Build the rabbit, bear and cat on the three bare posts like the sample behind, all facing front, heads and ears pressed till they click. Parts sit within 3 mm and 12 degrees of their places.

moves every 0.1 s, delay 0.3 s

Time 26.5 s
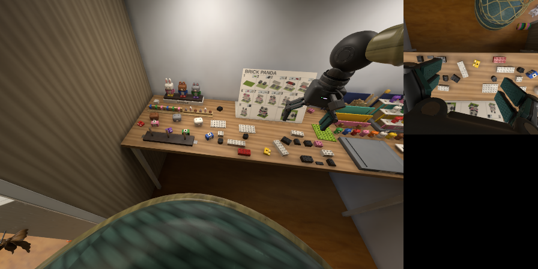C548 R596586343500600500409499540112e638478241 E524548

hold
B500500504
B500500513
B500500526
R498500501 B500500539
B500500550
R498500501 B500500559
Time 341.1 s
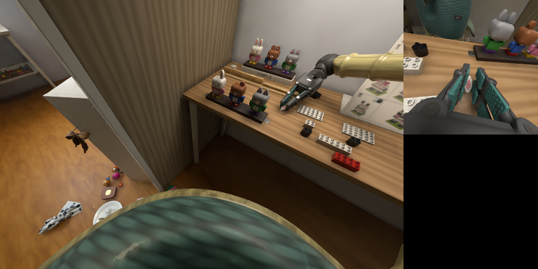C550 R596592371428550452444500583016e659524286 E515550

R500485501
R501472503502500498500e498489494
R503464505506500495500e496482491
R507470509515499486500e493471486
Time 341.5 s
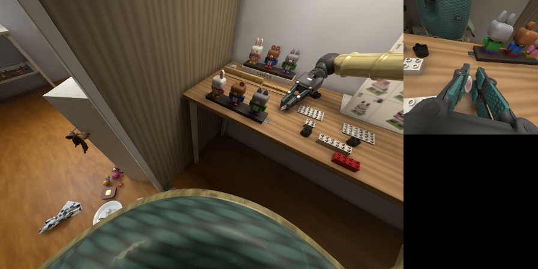C550 R596591371428550452444500583016e658524286 E515550

R510482513523497477500e490464482
R512493517528496472500
R515501519529496471500
R516506520528495470500
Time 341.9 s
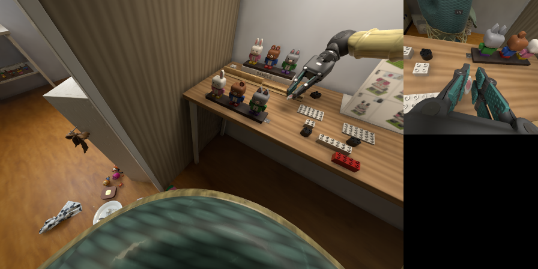C550 R598578374437566460443495582016e657516282 E515550

R516507520528494469500e484466481
R515507520527494469500e481467482
R515507519527494469500e474463485
R515509519525495468500e465461491
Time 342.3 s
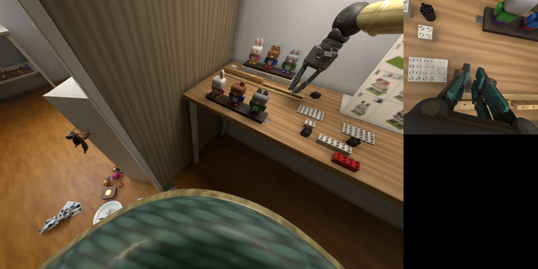C550 R605579383474596491434489574016e651500274 E515550

R513510517523495469500e457461500
R509513512516496478500
R505514506508498489500
R503510503503500496500
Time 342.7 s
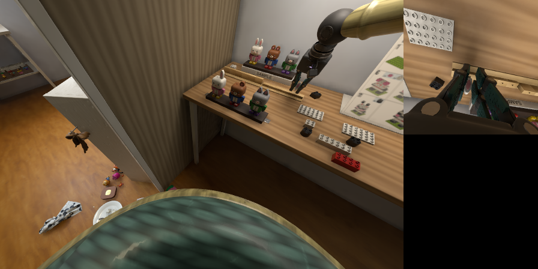C550 R612582391518594528424495565016e640485269 E515550

R500504501501500499500
hold
hold
R497504500
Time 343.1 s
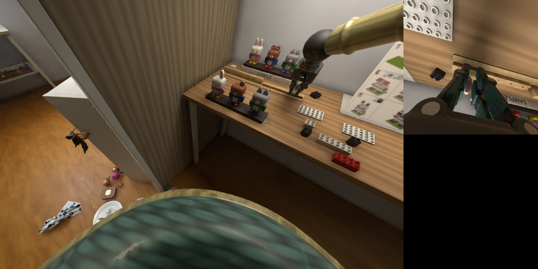C550 R614587394531586539422500563016e630478271 E515550

R495508500499499499500
R496509500
R498508500
hold
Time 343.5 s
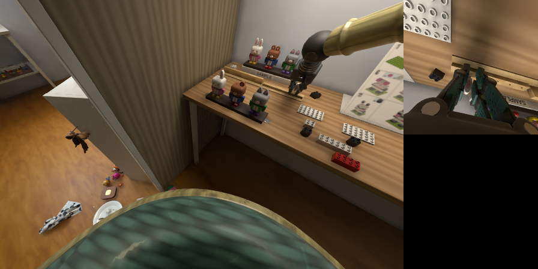C550 R613587394531586539422500562016e629478271 E515550

hold
R500500499
hold
R500500500500500500514
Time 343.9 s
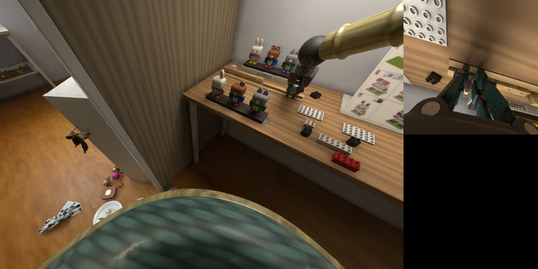C550 R612590394532586539421501562016e628478273 E515550

hold
R499500500
hold
R499498500
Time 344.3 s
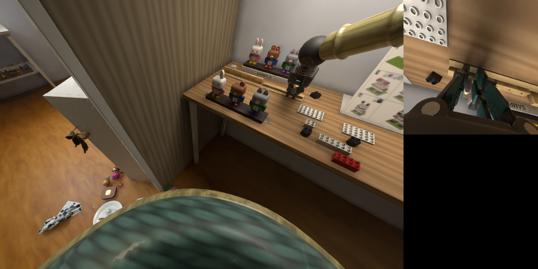C550 R612590394532586539421501562020e628478273 E515550

R500491500e503500495
R500482500500499500500e504499492
R500477501496494499500e507500491
R499477503492487498497e513507494
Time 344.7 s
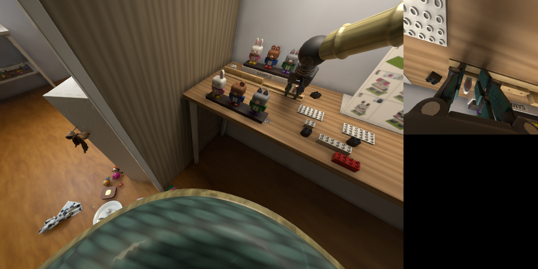C550 R612590394532586539421501562030e628478273 E515550

R501484505487478497500e524519500
R502492505483471496500e526525506
R502496506481467496500e521525511
R500496507481464497500e517524513
